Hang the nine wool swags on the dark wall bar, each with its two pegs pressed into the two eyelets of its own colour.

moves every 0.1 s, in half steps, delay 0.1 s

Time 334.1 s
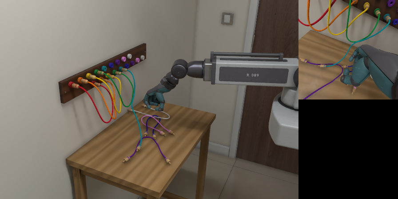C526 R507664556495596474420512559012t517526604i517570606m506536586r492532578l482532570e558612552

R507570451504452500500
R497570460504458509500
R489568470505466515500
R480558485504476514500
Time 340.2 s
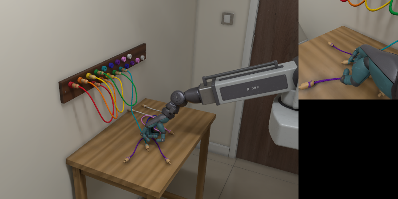C526 R506694541498589454403508521012t517526604i518569606m507536587r492531578l482532570e559642556

hold
R496500502503482497500t500501500i500499500
R492502501507462492500i500498499
R487502501509452491500t501506498i501493497m500499498r500500497l500500499
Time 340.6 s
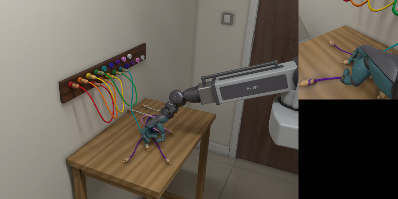C526 R506694541503589455401510513011t517526604i518569605m507536587r492531578l482532570e558641557

R489502500510452493500t500501500i500499500m499500500r499500500l500500501
R489502500510452493500t501506498i501495498m500500498r500500498l500500499
R487502499510454493500t500499501i500503501m500501501r500500501l500500501
R476504500507468497500
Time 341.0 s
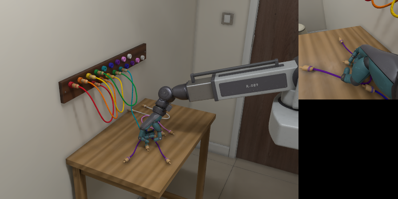C526 R504695541523592469404516475004t518531603i519564604m506536585r492531577l482532569e542640561

R466508502504484498500i499503501
R474520505i499501501
R488532503
R499534503
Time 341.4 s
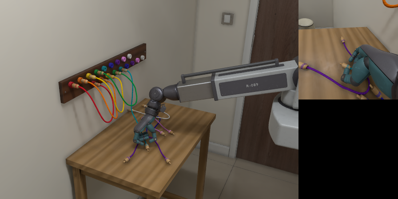C526 R500698541526592472407517469008t518528604i518567605m506536587r492531578l482532570e536641562

R503530501t500502500i500498500
R501518502t500505500i501495499
R501510502
R501508502i501496500
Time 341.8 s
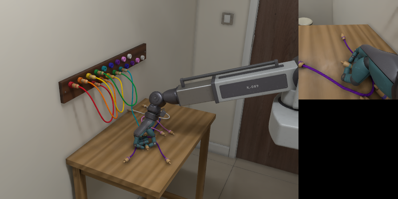C526 R500703541526592472406517469004t518531604i518563604m506536587r492531578l482532570e535646562

Rt500502500i500497501
R501506502t500498499i500501501
Rt500505497i500495498m500499498r500500498l501500499
Rt501511494i502490495m500498496r500499496l501499496
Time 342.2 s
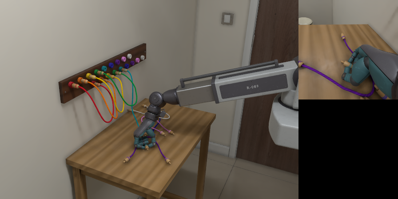C526 R499703541526593472406516469001t518532603i519560603m506536586r492531578l482532570e535646562

R503506501t501515493i502487493m500498496l502499496
Rt501514493m500498496r500499496l502499496
Rt502514493i501487493m500498496r500499496l501500496
Rt502515492m500499496r500499496l501499496
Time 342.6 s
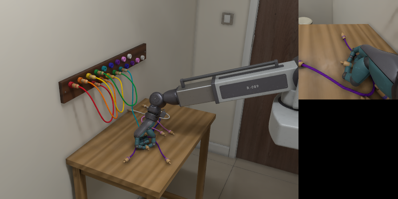C526 R500703541526593472406517469000t517534604i523558602m506534582r492530574l483531565e536647562

Rm500499496r500499496l501499496
Rm500499496r500499496l501500496
R508496499t503522485i504481486m500499496r500499496
R522480490t505528478i507476479m500499496r500499496
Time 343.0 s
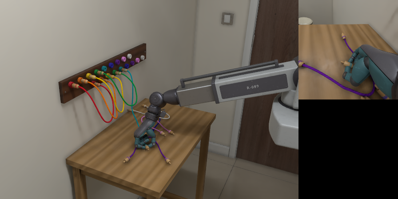C526 R500703541526592472406517469000t517535604i519558603m507532577r492529570l484530560e536646562

R537454484i506476480m500499496r500499496l500500498
R546430481502504499500t504524483i505479484m500499496r500500496l500500498
R541416488501518497500t503520487i504482488m500499496r500500496l500500497
R525410502498536496500t503518488i504484490m500500497r500500496
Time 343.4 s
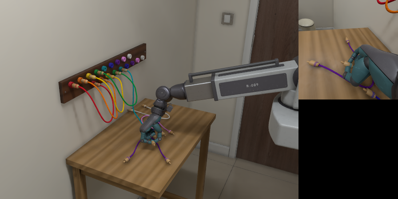C526 R508692538525593472406517472000t516535605i519558603m507531572r492528566l484531557e543639559

R508410514498548496500t504521485i504481487m500501498
R496416520500554496500t504524482i505479483r500501498l500500501
R488424523500556496500t505526479i506477480
R481430526498558496500t505528477i506475478l500500502
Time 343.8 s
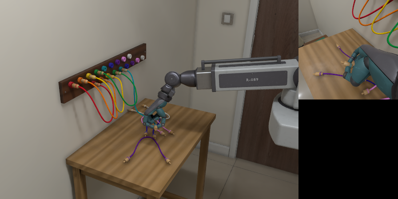C526 R509674540517592464402520506000t516535605i519558603m507532569r492528564l483531555e552623555

R477434528498558496500t506529475i507475477
R474440529498558496500
R471444528497558497500
R469446529497558497500
